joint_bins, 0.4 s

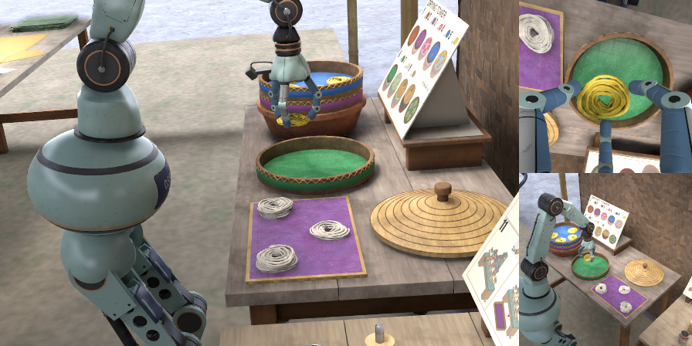R joints -2 14 121 -1 38 -69, 391 13 168, 0 -1 -100, 31 95 -1, 73, tips 0 -45 146, 38 21 146, -39 22 146. Torso joints 287. Base. Camera 387 -1579 690, -5 92 -38, 100 2 -8

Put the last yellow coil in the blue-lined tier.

85 133 104 121 149 176 103 128 127 128 129 128 128 127 128 128 128 128 128 128
